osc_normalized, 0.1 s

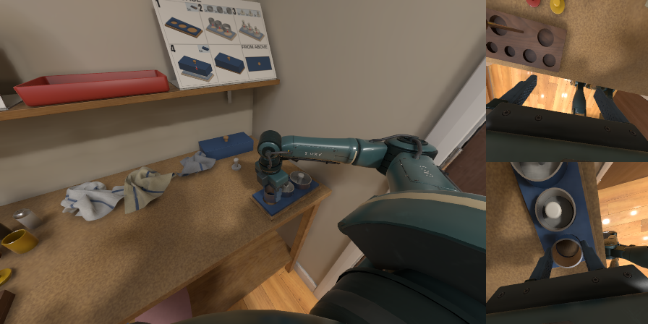R 397 -346 97, 1 -17 -99, -100 1 -1, 52. L 388 319 258, 0 0 -100, 0 -100 0, 110. Base. Head -32 36. Camera 104 -46 520, 69 -43 -58, -52 -85 0

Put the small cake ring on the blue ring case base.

[0.001, 0.007, -0.011, 0.000, 0.000, 0.000, 0.10, 0.000, 0.000, 0.000, 0.000, 0.000, 0.000, -1.00, 0.000, 0.000, 0.000, 0.000, 0.000]
